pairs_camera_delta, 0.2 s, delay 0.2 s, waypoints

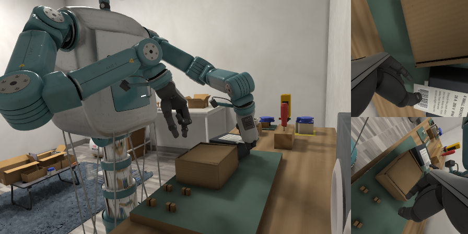R 12 42 641, 20 96 -19, 59 4 81, 13, tips 15 27 125, 15 67 125, 6 43 74. L 244 83 832, 20 42 88, -27 -84 47, 20, tips 15 -22 124, 15 -71 125, 7 -43 74. Base. Camera 1139, -8 -98 -18

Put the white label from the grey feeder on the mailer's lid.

R: position x=+0 y=+0 z=+1 grip=-1 thumb thumb_x=-1 thumb_y=+0 thumb_z=+0 index index_x=-1 index_y=+0 index_z=+0 middle middle_x=+0 middle_y=+0 middle_z=+0 | L: position x=+3 y=+4 z=+16 grip=-8 thumb thumb_x=+0 thumb_y=-4 thumb_z=+0 index index_x=+0 index_y=+7 index_z=+0 middle middle_x=+0 middle_y=+0 middle_z=-1 | base forward=-1 left=+0 turn_left=+0.0
